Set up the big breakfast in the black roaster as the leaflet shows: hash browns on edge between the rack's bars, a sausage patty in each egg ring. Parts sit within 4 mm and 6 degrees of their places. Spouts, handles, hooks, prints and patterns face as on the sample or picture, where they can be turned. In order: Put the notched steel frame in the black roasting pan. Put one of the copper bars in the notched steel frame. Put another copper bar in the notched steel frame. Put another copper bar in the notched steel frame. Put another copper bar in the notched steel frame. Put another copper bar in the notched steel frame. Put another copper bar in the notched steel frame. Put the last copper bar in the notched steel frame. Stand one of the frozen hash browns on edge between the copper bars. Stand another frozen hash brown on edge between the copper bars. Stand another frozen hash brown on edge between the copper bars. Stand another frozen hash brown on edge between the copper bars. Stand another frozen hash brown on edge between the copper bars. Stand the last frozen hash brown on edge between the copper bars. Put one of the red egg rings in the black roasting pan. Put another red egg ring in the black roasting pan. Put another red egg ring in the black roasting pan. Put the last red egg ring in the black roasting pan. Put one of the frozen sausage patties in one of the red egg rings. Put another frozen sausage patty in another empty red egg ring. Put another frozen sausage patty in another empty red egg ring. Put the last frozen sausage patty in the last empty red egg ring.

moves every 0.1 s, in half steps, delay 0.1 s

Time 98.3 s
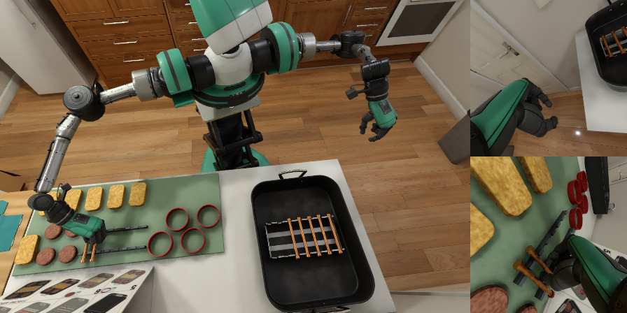C559 R376702285488586450597520511006t515532625i515562626m506544574r490540566l479539559e372636382 L612661369500600500446500584010t515471624i515436625m507456574r490460566l479461559e613641469

hold
Rt500506500i501493500
Rt500502499i500497499
Rt501506498i501493497m500500499r500500499l500500499
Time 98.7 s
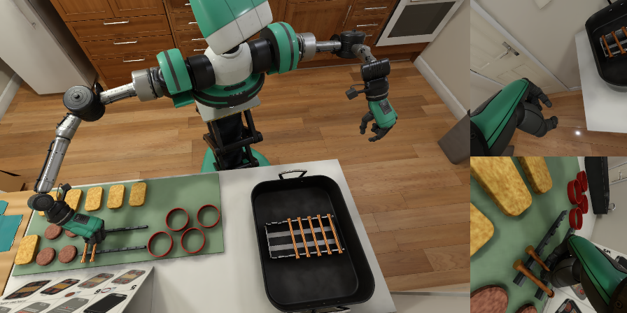C559 R376702285488586450597520511000t515536625i516558627m506544574r490540566l479539559e372636382 L612661369500600500446500584010t515471624i515436625m507456574r490460566l479461559e613641469

Rt501508497i501492497m500500497r500500497l500500497
Rt501509497l501500497
Ri501492498m500500497r500500497
Rt501507498m500500497r500500497l501501498
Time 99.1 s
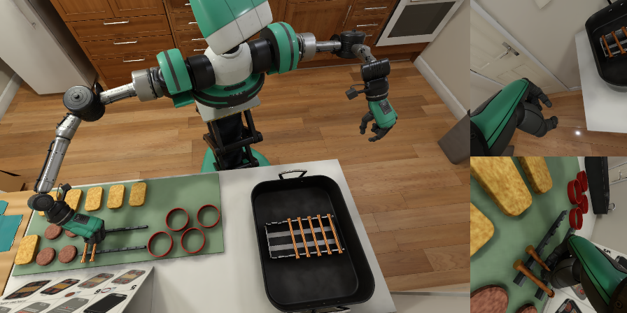C559 R376702285488586451597520511000t515537624i516557626m506544572r490540563l479539557e372636382 L612661369500600500446500584010t515471624i515436625m507456574r490460566l479461559e613641469

Rm500500497l500500498
Rm500500497r500500497l500500498
R500498500
R500486500m500500497r500501498l500501498
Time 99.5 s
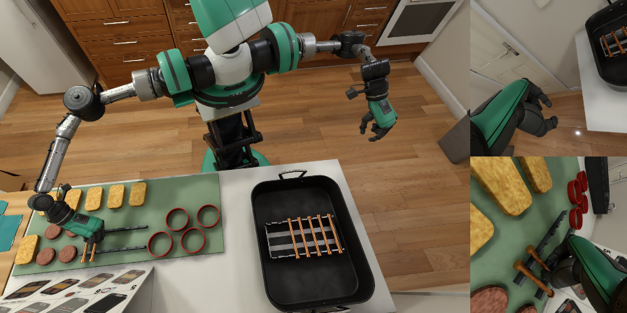C559 R376702285488586451597520511000t515536624i516557626m506544568r490540560l479539554e372636382 L612661369500600500446500584010t515471624i515436625m507456574r490460566l479461559e613641469

R503472500
R517462502
R538462502m500500499r500501499l500501499
R569466500
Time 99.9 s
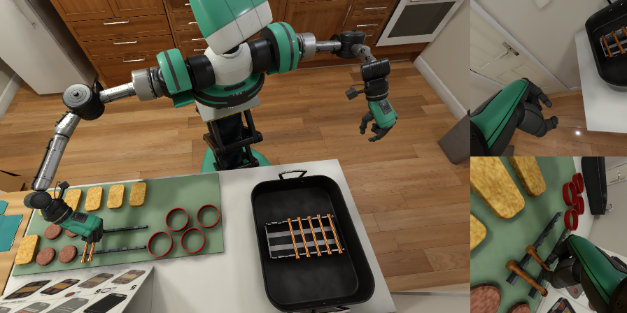C559 R378697285488586451597520511000t515536624i516557626m506544565r490541559l478540553e372635383 L612661369500600500446500584010t515471624i515436625m507456574r490460566l479461559e613641469

R594470500501500499500
R611476502501498496500
R616478502501498493500
R618484503500500492500
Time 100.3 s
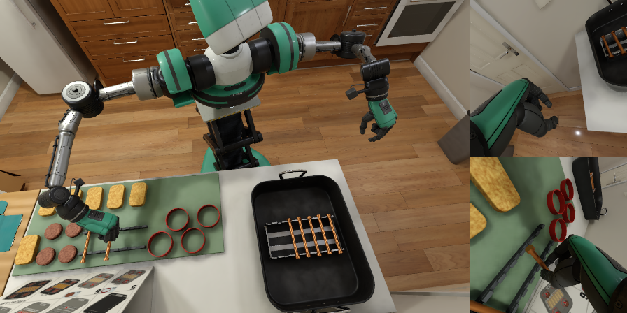C559 R397691285490587451598518512000t515536624i516557626m506544565r490541558l478541552e371634385 L612661369500600500446500584010t515471624i515436625m507456574r490460566l479461559e613641469

R616484502500500492500
R618486503501500490500
R618486503501500490500
R616486502501500490500
